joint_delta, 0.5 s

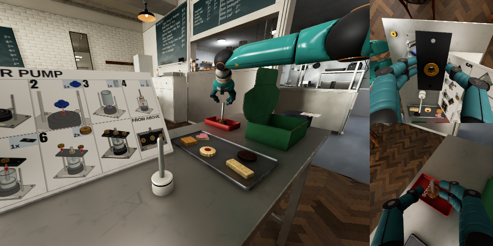R joints 65 73 -54 68 -135 70 -16, 610 -620 141, 41 -58 -70, -83 -56 -2, 30, tips 0 -24 146, 12 23 146, -12 23 147. L joints 91 57 -60 98 -83 101 62, 461 164 208, -1 0 -100, 100 0 -1, 53, tips 0 35 145, 12 -34 146, -12 -34 146. Torso joints 483. Base. Head -37 17. Camera 183 -57 234, 76 -58 -30, -60 -80 0

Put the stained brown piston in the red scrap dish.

R478591525797509568566501t500500500m500501500 L500500500500500500500485t500483496i500514497m500514497 B500500500
